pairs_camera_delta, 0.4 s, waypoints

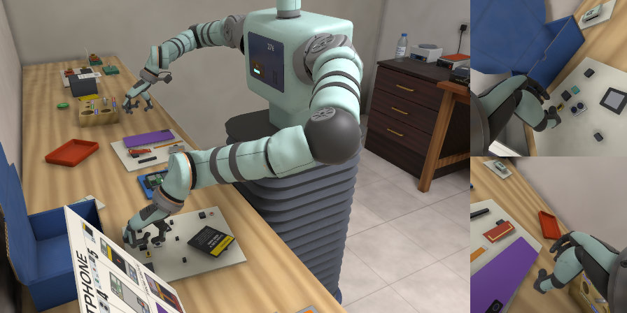R -330 -149 1272, 1 87 49, -89 23 -39, 25, tips 13 13 91, 14 64 92, 5 37 62. L -188 193 795, 0 88 48, 94 -16 29, 9, tips 15 -24 90, 15 -54 92, 5 -37 63. Base. Camera 585, -1 -87 -49

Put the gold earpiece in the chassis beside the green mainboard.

R: position x=+0 y=+0 z=+0 grip=+1 thumb thumb_x=+0 thumb_y=+0 thumb_z=+0 index index_x=+0 index_y=+0 index_z=+1 middle middle_x=+1 middle_y=+0 middle_z=+0 | L: position x=+0 y=+26 z=+16 rotation rx=+0.0 ry=+0.5 rz=+0.2 grip=+1 thumb thumb_x=+0 thumb_y=+0 thumb_z=+0 index index_x=+0 index_y=+1 index_z=-1 middle middle_x=+0 middle_y=+0 middle_z=-1
